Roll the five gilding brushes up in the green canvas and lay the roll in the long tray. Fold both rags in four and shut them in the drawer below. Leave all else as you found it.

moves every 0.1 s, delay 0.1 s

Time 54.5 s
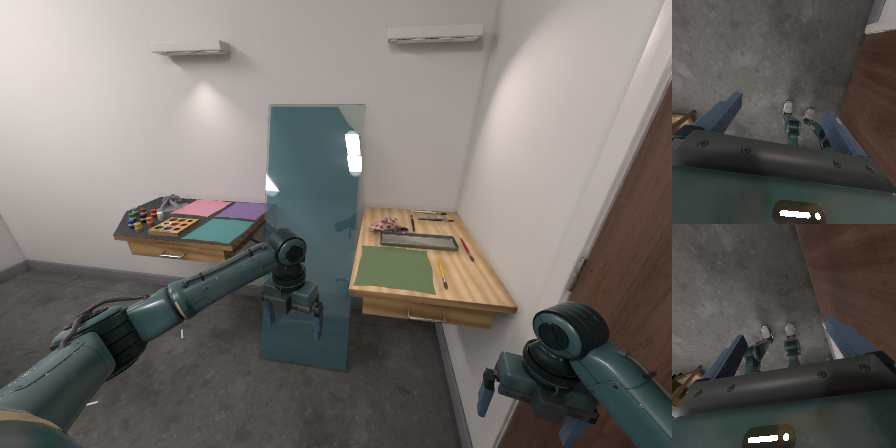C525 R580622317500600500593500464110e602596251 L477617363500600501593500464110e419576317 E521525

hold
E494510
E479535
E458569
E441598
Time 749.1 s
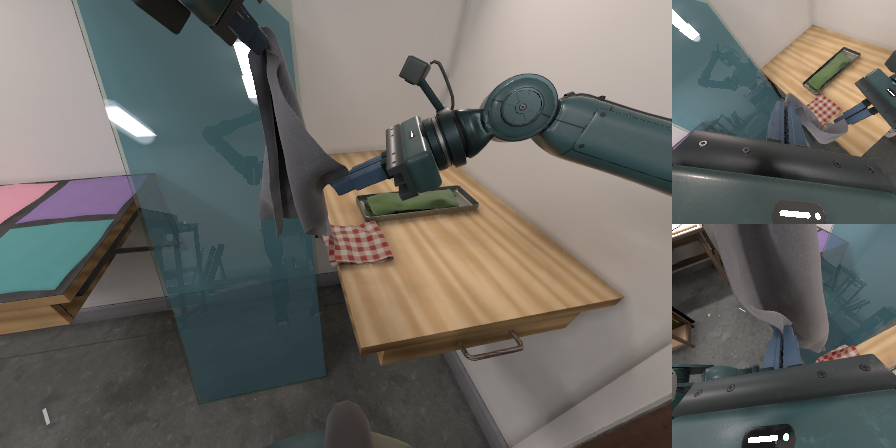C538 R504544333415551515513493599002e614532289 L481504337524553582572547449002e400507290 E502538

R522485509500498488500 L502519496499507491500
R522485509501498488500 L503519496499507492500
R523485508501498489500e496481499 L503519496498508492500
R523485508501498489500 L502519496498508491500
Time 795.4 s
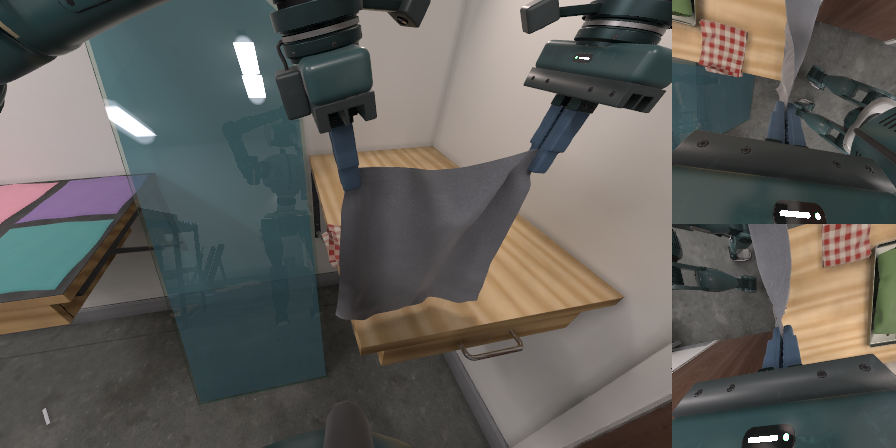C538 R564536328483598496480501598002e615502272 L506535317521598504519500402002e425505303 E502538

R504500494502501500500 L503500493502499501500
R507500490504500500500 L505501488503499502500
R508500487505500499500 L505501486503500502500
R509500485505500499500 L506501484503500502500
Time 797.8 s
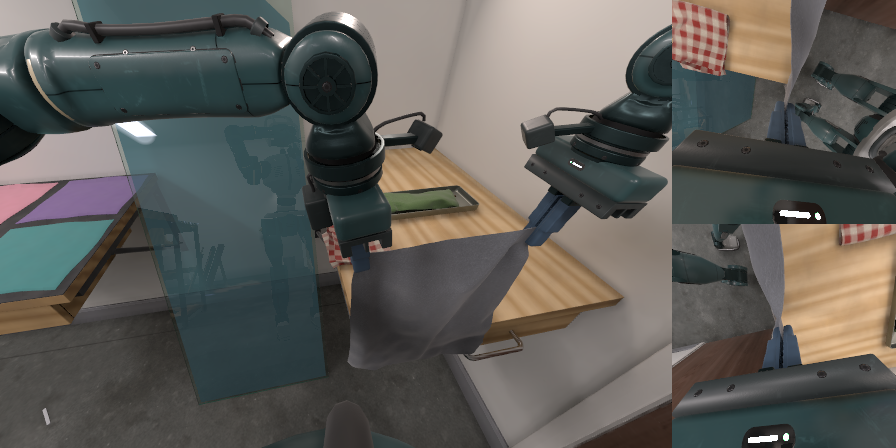C538 R570561323486599503481495598002e626513264 L510561310516598508520505402002e426512307 E502538

R497510513498501500500 L498511514
R498509514 L497509515499500500500
R497507515 L497507516
R497507516499500500500 L497507516499500500500
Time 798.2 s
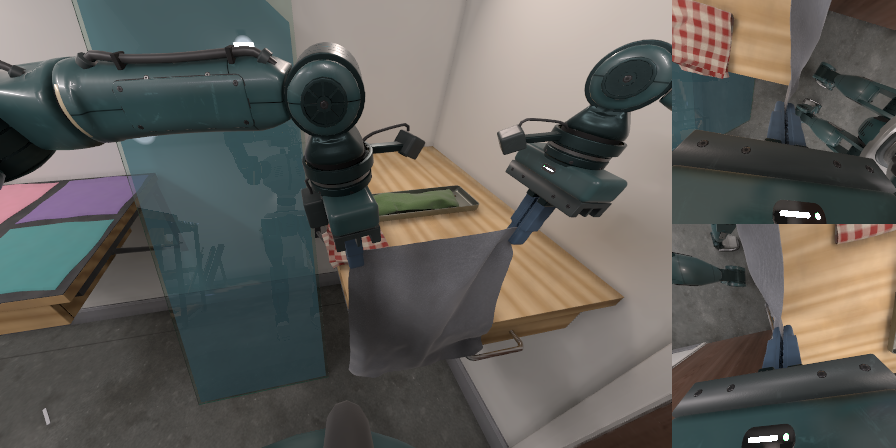C538 R569565328486599501481497598002e623513269 L508565317516598506519503402002e425516308 E502538

R497506517 L497507516499500500500
R497507517 L496507517
R496507516500500500500 L496506517499500500500
R497507516499500500500 L497506516
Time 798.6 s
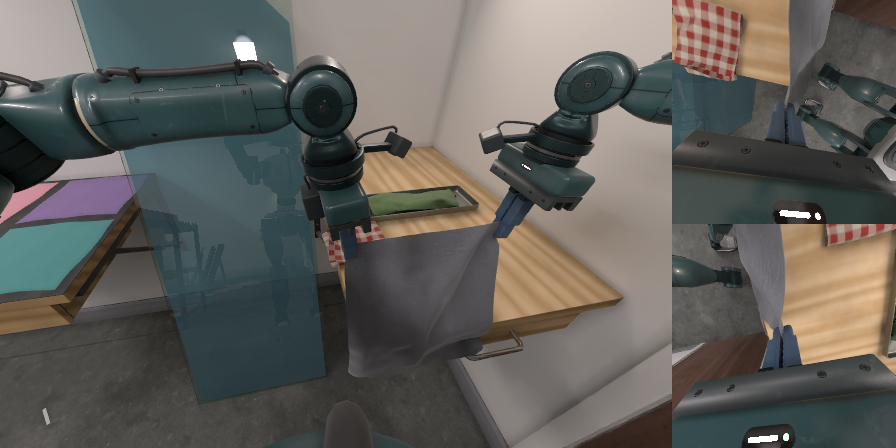C538 R568568335486599499481498598002e620513274 L507567323516599505519502402002e424519308 E502538

R497506516 L497507516e500504501
R497506517e488497513 L497507516e500503501
R496506516500500499500 L497506516499499499500e500504501
R496505517 L497504517
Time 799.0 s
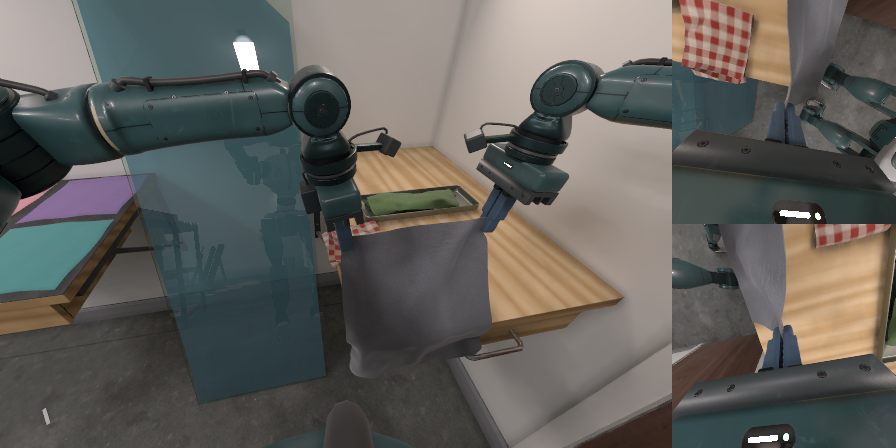C538 R566571342486599498481499598002e614512281 L506570331517599504519501402002e424521309 E502538

R497504517500500500500 L497503518
R497502518 L497503518
R497502518 L497503518
R496503518 L496502518
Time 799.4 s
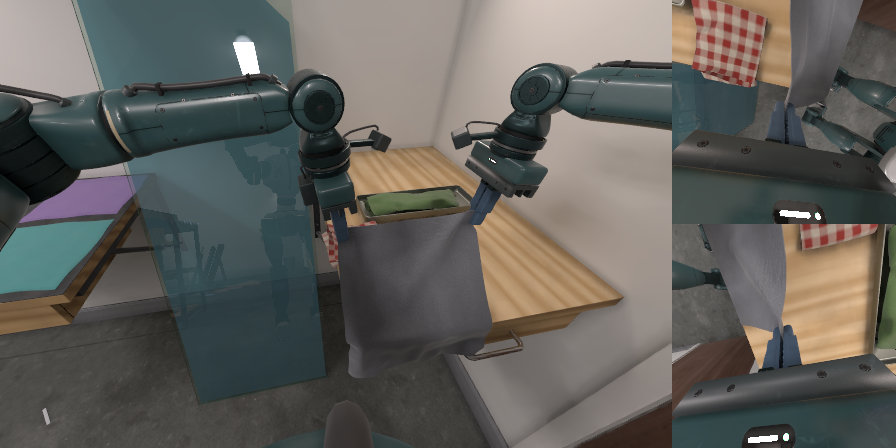C538 R565572350486599498481499598002e610513286 L504571338517598503520500402002e425523310 E502538

R496503517 L497502517
R496502517 L497502517
R497502517 L497503517
R498502514 L497502514
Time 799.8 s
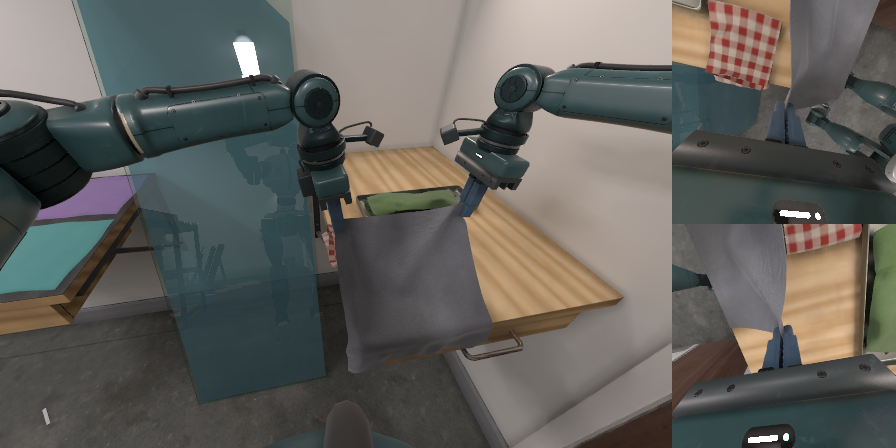C538 R563573356486599498481499598002e606514290 L503572345517598503520500402002e426524310 E502538

R498502510 L498501510
R499501505 L499500505
hold
R500500501
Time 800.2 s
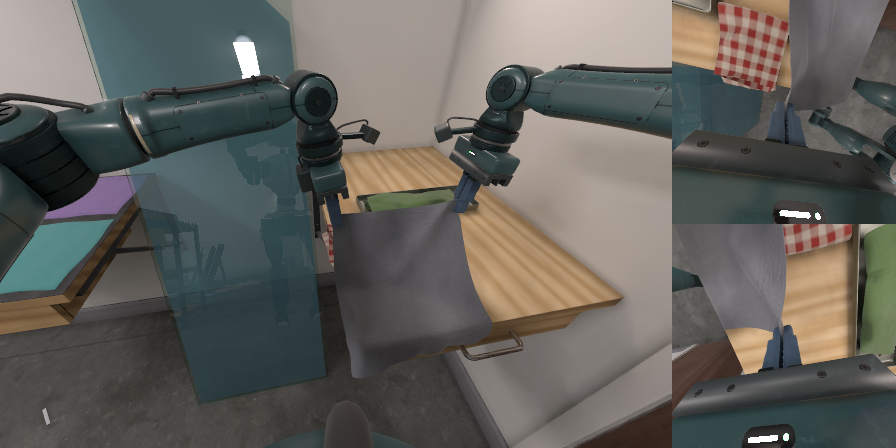C538 R563574360487599498481499598002e602516293 L502573348517598503520500402002e427525311 E502538

hold
hold
hold
hold
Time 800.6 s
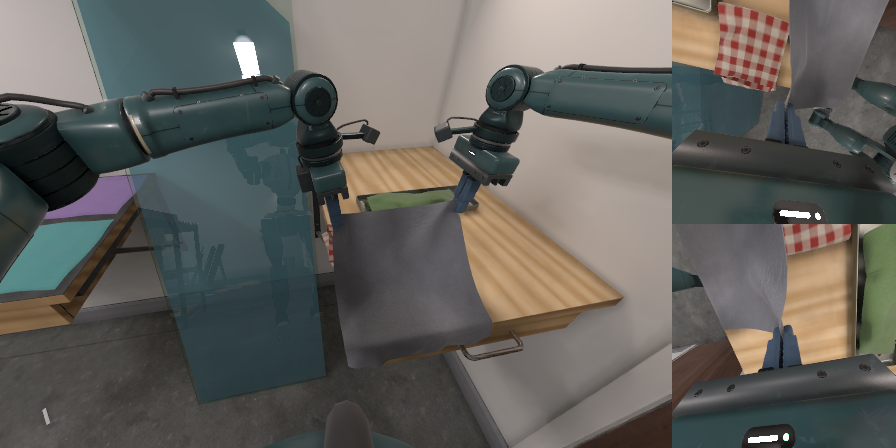C538 R563574360486599498481499598002e602516294 L502573348517598504520500402002e427525311 E502538

hold
hold
hold
hold
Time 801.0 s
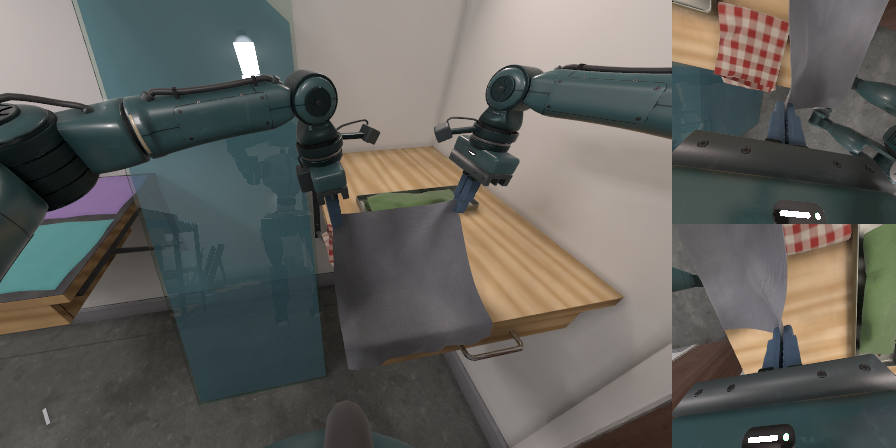C538 R563574360487599498481499598002e602516294 L502573348517598504520500402002e427525311 E502538

hold
hold
hold
hold
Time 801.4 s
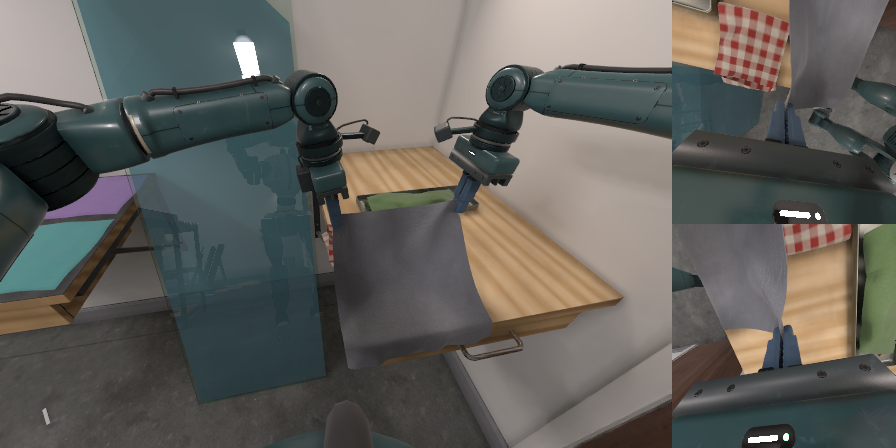C538 R563574360486599498481499598002e602516294 L502573348517598504520500402002e427525311 E502538

hold
hold
hold
hold
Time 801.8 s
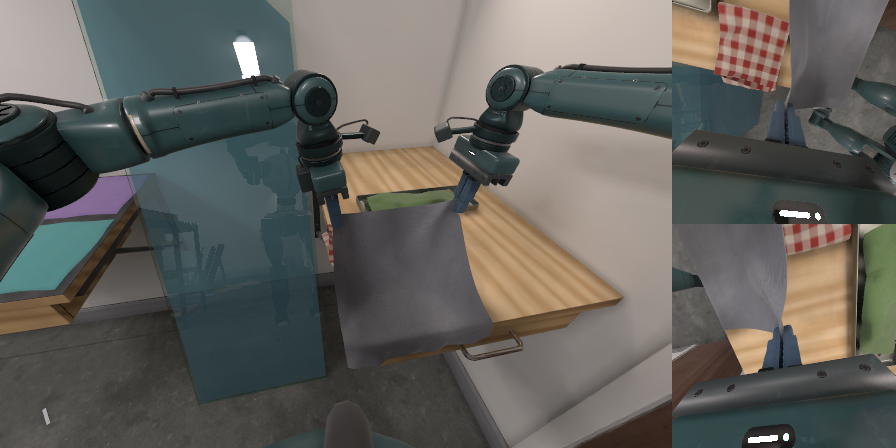C538 R563574360486599498481499598002e602516294 L502573348517598504520500402002e427525311 E502538

hold
R500499502499500500500 L500500502
R499499504 L500500505
R498500507 L499500508
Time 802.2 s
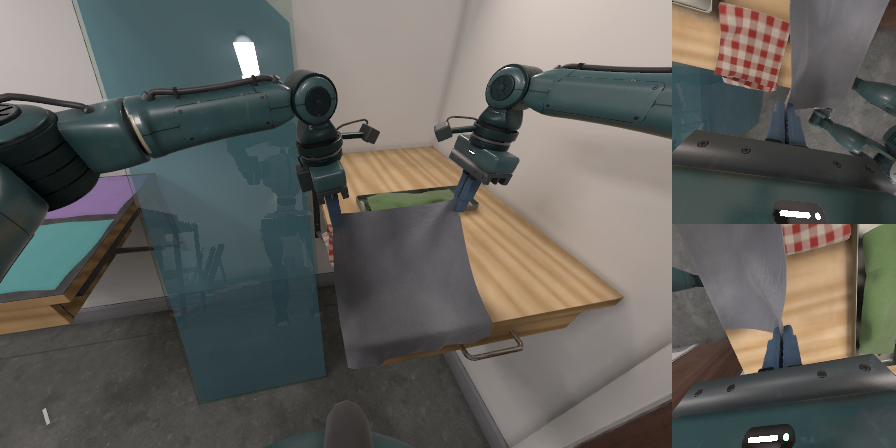C538 R563573361486599497481500598002e601516294 L502573349517598503520500402002e428525311 E502538

R498499509e491498505 L498499509500501500500
R498499510 L498499510
R498499510 L498499510
R498499509 L498499510
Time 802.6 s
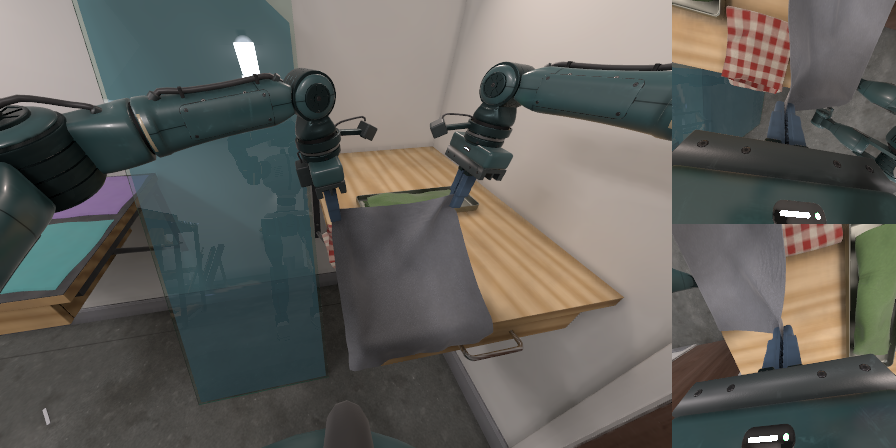C538 R562573365487599497481500598002e597516297 L501573353517598503519500402002e429526311 E502538

R498499510 L498499510
R498499510 L498499510e504497500
R498499510 L498499510
R498499508 L499499508
